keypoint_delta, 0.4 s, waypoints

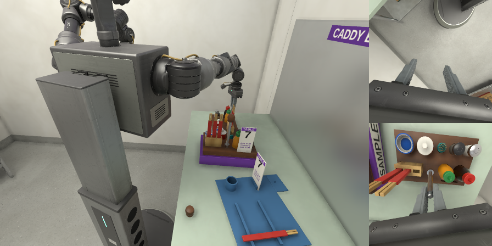R 327 505 1076, 0 100 0, -23 0 97, 13. L -318 287 1058, 0 100 0, -81 0 -58, 60. Base. Camera 1507, 0 51 86, 100 0 0

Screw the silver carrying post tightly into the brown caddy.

R500500501502500489496500510 L501501500 B500500500
